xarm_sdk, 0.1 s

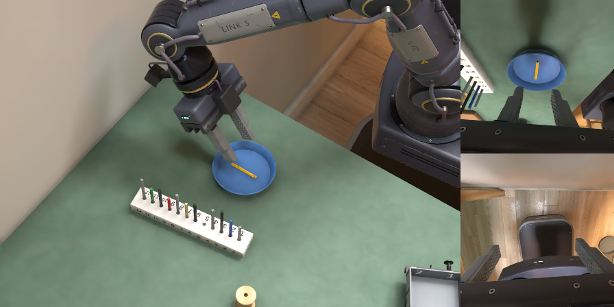R 375 48 968, 0 0 -100, 0 -100 0, 110. L 301 457 870, -54 4 -84, -8 -100 0, 40. Camera 7 1064 1875, 25 -49 -84, -88 -48 2
right.set_servo_cartesian([374.5, 48.0, 968.1, 179.9, 0.1, 0.0])
right.set_gripper_position(850)
left.set_servo_cartesian([301.4, 456.8, 870.0, -179.9, 32.5, -4.4])
left.set_gripper_position(312)

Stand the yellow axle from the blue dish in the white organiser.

right.set_servo_cartesian([374.3, 47.7, 968.2, 179.9, 0.1, 0.0])
left.set_servo_cartesian([302.6, 459.6, 855.7, -180.1, 35.6, -4.9])
